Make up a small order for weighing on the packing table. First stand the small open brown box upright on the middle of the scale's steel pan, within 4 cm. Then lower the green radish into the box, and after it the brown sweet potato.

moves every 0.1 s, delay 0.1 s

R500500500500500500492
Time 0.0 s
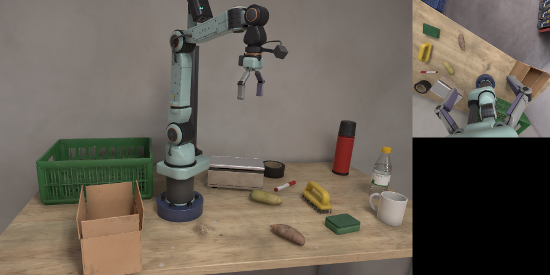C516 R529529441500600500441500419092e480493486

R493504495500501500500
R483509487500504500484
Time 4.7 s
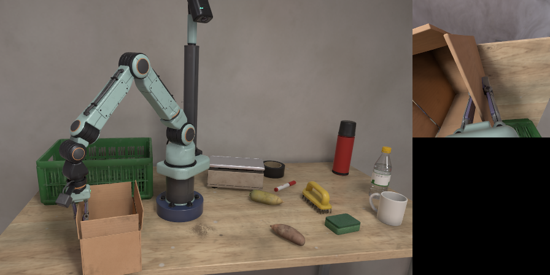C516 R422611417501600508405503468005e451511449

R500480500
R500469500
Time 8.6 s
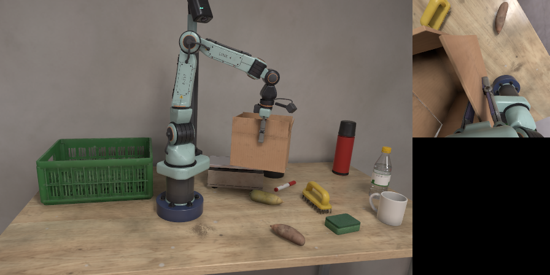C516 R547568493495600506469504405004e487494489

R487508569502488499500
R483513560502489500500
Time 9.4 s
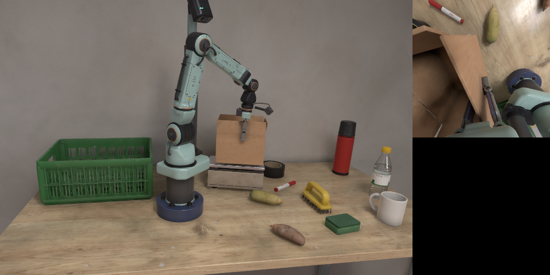C516 R537579525494600506489506401004e494495485

hold
hold
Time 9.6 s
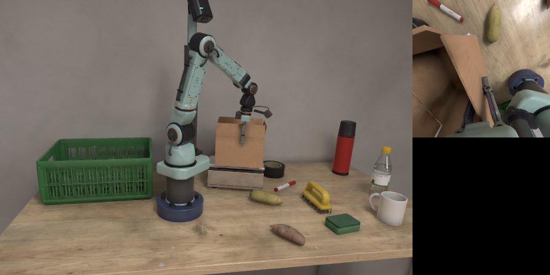C516 R537581525494600507489506401004e496495484

hold
R500500500500500500529
hold
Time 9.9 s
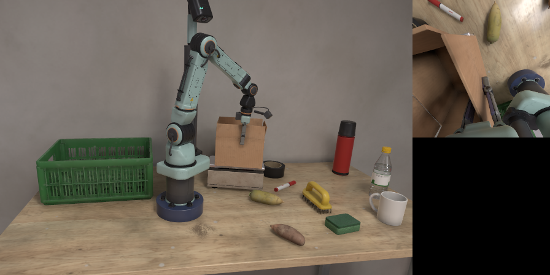C516 R537582525494600507489507401004e497496484

hold
hold
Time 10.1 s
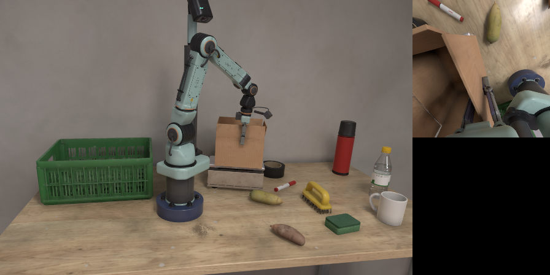C516 R537582525494600507489507401010e497496484

hold
hold
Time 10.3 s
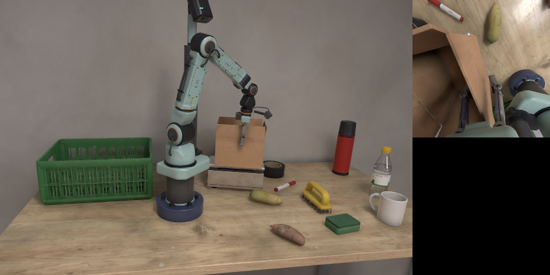C516 R537582525494600507489507401033e497496484

R500498500
R501485500
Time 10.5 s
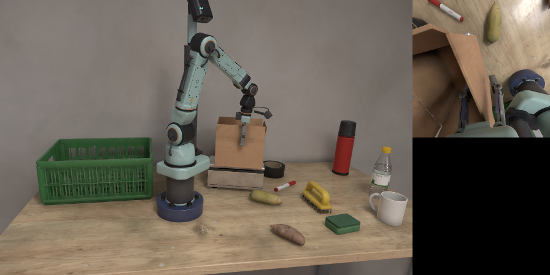C516 R537582525494600507489506401033e497496484

R501469500500500500517
R505453495500502501500
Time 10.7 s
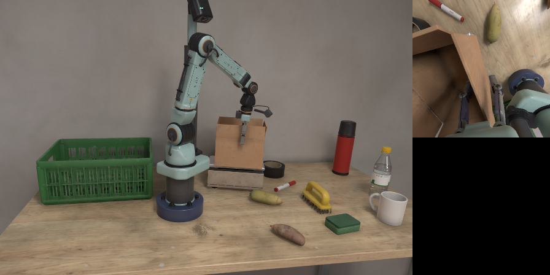C516 R537577525494600507489507401033e492495486

R509445487500504502533
R519452470500509504500
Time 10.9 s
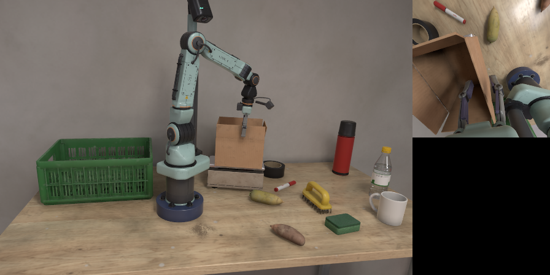C516 R538570525494600508488507401040e488494489

R528467455500513505535
R536495449502515505500e531504462
